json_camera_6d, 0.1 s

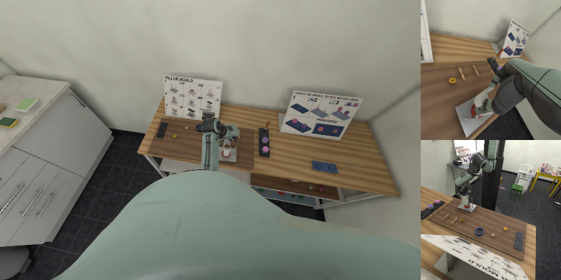R 102 -8 913, -1 51 86, 89 -39 24, 22, tips 19 27 148, 20 83 150, 8 54 76, -14 52 67. Camera 943, 0 -52 -86
{"arm": {"position": [0.102, -0.008, 0.913], "rotation": [-0.457, -0.771, 0.444, 0.889, -0.388, 0.242], "gripper": 0.022, "thumb": [0.019, 0.027, 0.148], "index": [0.020, 0.083, 0.150], "middle": [0.008, 0.054, 0.076], "ring": [-0.014, 0.052, 0.067]}}

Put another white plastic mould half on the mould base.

{"arm": {"position": [0.099, 0.005, 0.905], "rotation": [-0.449, -0.770, 0.453, 0.893, -0.380, 0.241], "gripper": 0.007, "thumb": [0.020, 0.037, 0.146], "index": [0.021, 0.074, 0.148], "middle": [0.008, 0.054, 0.076], "ring": [-0.014, 0.052, 0.067]}}
